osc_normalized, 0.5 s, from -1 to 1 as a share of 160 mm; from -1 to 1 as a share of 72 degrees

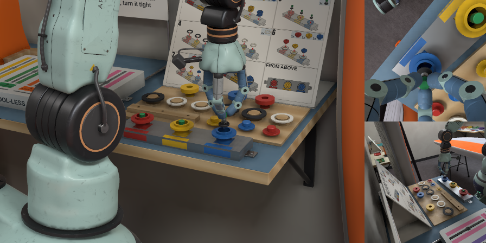R 332 9 943, 0 0 -100, 89 46 0, 8, tips 0 -13 147, 10 6 147, -11 6 147. Camera -546 -739 1431, 65 64 -41, 69 -72 -4

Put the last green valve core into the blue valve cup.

[0.000, 0.000, -0.088, 0.000, 0.000, 0.000, 1.00, 0.000, 0.000, 0.000, 0.000, 0.000, 0.000, 0.000, 0.000, 0.000]
